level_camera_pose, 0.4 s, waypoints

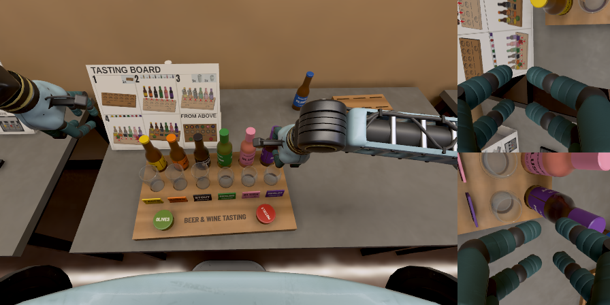R 140 440 283, -1 92 39, -2 -39 92, 12, tips 18 -1 127, 19 27 131, -19 27 131, -19 0 125. L -329 345 298, 1 92 39, 0 39 -92, 12, tips 19 1 128, 19 -27 131, -19 -27 131, -19 0 125. Base. Head 0 57. Camera 1469, 0 84 54, 100 0 0
R535610321499592539498461592012t500500500i500500500m500500500r500500500 L418586325501592539500539408012t500500500i500500500m500500500r500500500 B500500500 E500500

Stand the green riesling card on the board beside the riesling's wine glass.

R570593326500592539500461592012t499500500 L418586325500592539500539408013t499501500
